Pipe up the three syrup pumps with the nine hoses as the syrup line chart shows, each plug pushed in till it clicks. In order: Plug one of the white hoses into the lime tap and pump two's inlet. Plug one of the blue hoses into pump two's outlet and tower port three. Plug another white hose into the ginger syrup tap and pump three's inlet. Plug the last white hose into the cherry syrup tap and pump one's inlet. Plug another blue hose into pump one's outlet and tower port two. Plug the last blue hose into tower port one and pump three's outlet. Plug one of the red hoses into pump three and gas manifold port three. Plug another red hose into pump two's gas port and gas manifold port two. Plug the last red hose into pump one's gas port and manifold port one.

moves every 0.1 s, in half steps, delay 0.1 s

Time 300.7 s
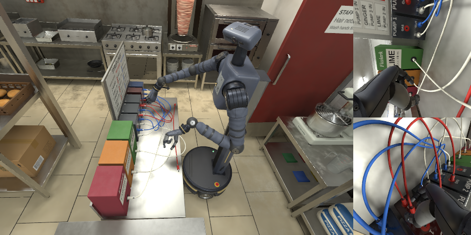C544 R451729539431564534503550413018t515524624i515570625m507543574r490541566l479539559e548675581 L501721405479570431597509479018t515476624i515430626m507456574r490460566l479461560e606704401

L553538423497464490500e525488486
L551538430497468490500e522490495
L544534441498474491500
L532524457499480493500
L514512480
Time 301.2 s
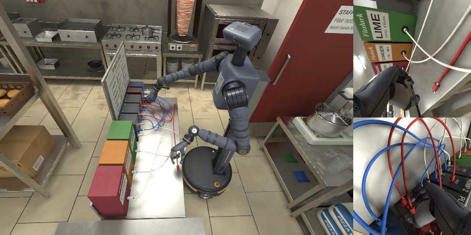C544 R451729538431564534503550413018t515524624i515570625m507543574r490541566l479539559e548675581 L516730385506568427600502510018t515476624i515430626m507456574r490460566l479461560e613701398

L503502497
hold
hold
L500500500
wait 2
R502498496t500502500i500498500
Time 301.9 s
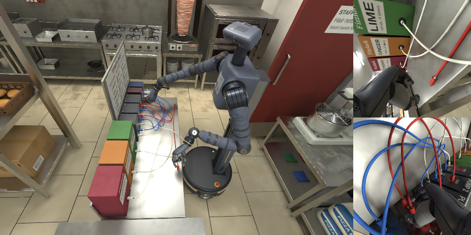C544 R451729538431564534503550413018t515524624i515570625m507543574r490541566l479539559e548675581 L518732382510568428599500514018t515476624i515430626m507456574r490460566l479461560e614701399

R502498493t500505500i500495500
R500498494
Rt500504500i500495500
Rt499504500i500495500
Rt499504500i500495500
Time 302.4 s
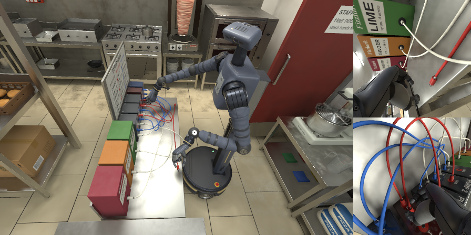C544 R451728537431564534503550413010t516529624i515565625m507543574r490541566l479539559e548675580 L518732382510568428599500514018t515476624i515430626m507456574r490460566l479461560e614701399

Rt500504500i501495500
Rt500504500i500495500
Rt500504500i500495500
Rt500504500i500495500
Rt500505500i500499500
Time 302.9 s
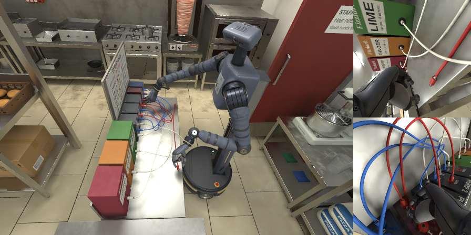C544 R451728537431564534503550413001t515535625i516558626m507543574r490541566l479539559e548675580 L518732382510568428599500514018t515476624i515430626m507456574r490460566l479461560e614701399

Rt500507498i501492497
Rt501517493i503482492m500500497r500500497l500500498
Rt503525488i506473487
Rt502522491i504477490m500500497r500500497l501500497
Rt501514496i503485495m500500497r500500497
Rm500500497l501501497
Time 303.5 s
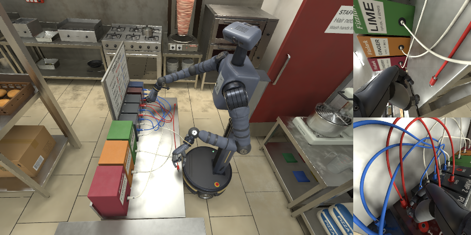C544 R451728538431564534503550413000t516537624i516556625m507543571r490541563l479539557e548675580 L518732382510568428599500514018t515476624i515430626m507456574r490460566l479461560e614701399

Rt501515495i502483494m500500497r500500497
R497500500500498500500t501519493i502480492m500500497r500500497l500500498
R493498501t501520492i502479491m500500497l500500498
R487496500502496499500t501522491i502478490m500500497r500501497l500500498
R484496503500494497500t501526489i501474487m500500497l500501498
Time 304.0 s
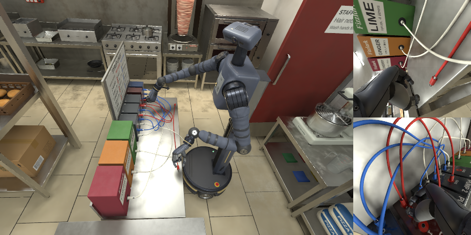C544 R450728538431564534504550413000t518537625i520555626m507543566r490540559l479540553e548675580 L518732382510568428599500514018t515476624i515430626m507456574r490460566l479461560e614701399

R481496503500494497500t501530486i501470484m500501498
R476494502499494498500t502533483i505466481r499501499l500501499
R470492502500494500500t503537480i507463478m500501499l500501499
R469492503500494500500t504540477i508460474r499501499 L496502498
R469494503500496500500r500501499
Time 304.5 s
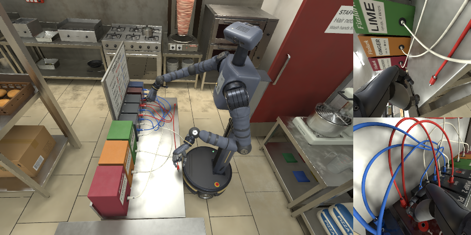C544 R449728538431566530510550414000t517538624i517556626m507544563r490542556l478541551e545673579 L519731382510568427599500514018t515476624i515430626m507456574r490460566l479461560e614701398

R470490505500496500500
R468492506500496503500t503538478
R467492505
hold
hold
